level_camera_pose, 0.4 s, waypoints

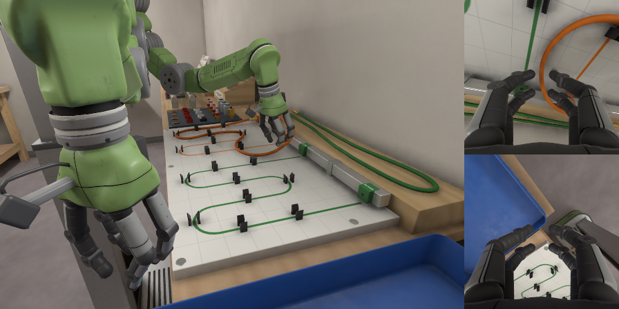R -126 223 214, 0 100 0, -92 0 39, 24, tips 18 -20 147, 18 19 147, -18 20 147, -18 -20 147. L 137 274 744, 23 96 13, -50 0 86, 21, tips 18 19 147, 18 -18 146, -18 -18 147, -18 19 147. Base. Camera 299, -1 40 92, 100 3 0
R469556304500600500408500539024t500500500i500500500m500500500r500500500 L534568436523596513450500586021t500500500i500500500m500500500r500500500 B500500500

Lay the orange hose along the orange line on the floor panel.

R468556304500600500408500539025 L534576437524596513452500588011t500495500i500505500m500505500r500495500
